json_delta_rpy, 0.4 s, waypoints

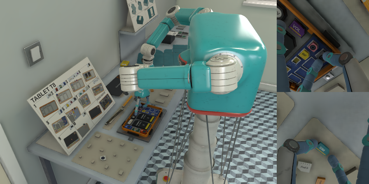R 338 -337 16, 0 0 -100, -96 30 0, 29, tips 0 -21 123, 92 0 112, 0 21 123, -96 0 108. L 337 -65 32, -1 -1 -100, 96 -27 -1, 5, tips 0 9 123, 78 0 121, 0 -9 123, -76 0 121. Base. Camera 195 958 837, 13 -81 -57, -99 -15 -1

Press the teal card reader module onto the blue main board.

{"right": {"position": {"x": 0.6, "y": -0.2, "z": -0.1}, "rotation": {"roll": 0.0, "pitch": 0.0, "yaw": 0.5}, "thumb": {"thumb_x": 0.0, "thumb_y": -0.1, "thumb_z": 0.0}, "index": {"index_x": 3.6, "index_y": 0.0, "index_z": -3.5}, "middle": {"middle_x": 0.0, "middle_y": 0.5, "middle_z": 0.0}, "ring": {"ring_x": 0.4, "ring_y": 0.0, "ring_z": 0.6}}, "left": {"position": {"x": -1.1, "y": 0.9, "z": -16.6}, "rotation": {"roll": 0.0, "pitch": 0.0, "yaw": -0.6}, "grip": 0.00, "thumb": {"thumb_x": 0.0, "thumb_y": -8.5, "thumb_z": -4.4}, "index": {"index_x": -0.1, "index_y": 0.0, "index_z": 0.1}, "middle": {"middle_x": 0.0, "middle_y": 13.1, "middle_z": -7.3}, "ring": {"ring_x": 0.3, "ring_y": 0.0, "ring_z": 0.1}}}
